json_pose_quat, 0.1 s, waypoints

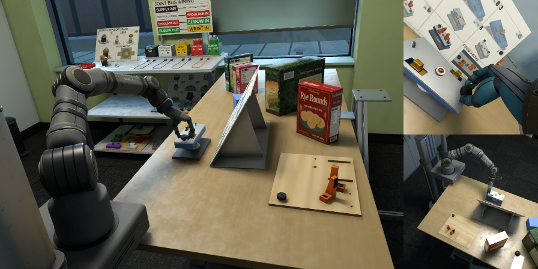R 573 -63 97, 0 1 -100, 1 -100 -1, 23, tips 12 20 105, 20 56 105, 5 57 105. Base. Camera -431 -480 586, 86 30 -41, 29 -95 -9
{"arm": {"position": [0.573, -0.063, 0.097], "rotation": [0.003, -1.000, -0.004, -0.001], "gripper": 0.023, "thumb": [0.012, 0.020, 0.105], "index": [0.020, 0.056, 0.105], "middle": [0.005, 0.057, 0.105]}, "base": [0.000, 0.000, 0.000]}

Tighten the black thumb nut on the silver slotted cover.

{"arm": {"position": [0.572, -0.062, 0.100], "rotation": [0.003, -0.871, -0.492, 0.003], "gripper": 0.032, "thumb": [0.012, 0.017, 0.105], "index": [0.020, 0.062, 0.105], "middle": [0.005, 0.061, 0.105]}}
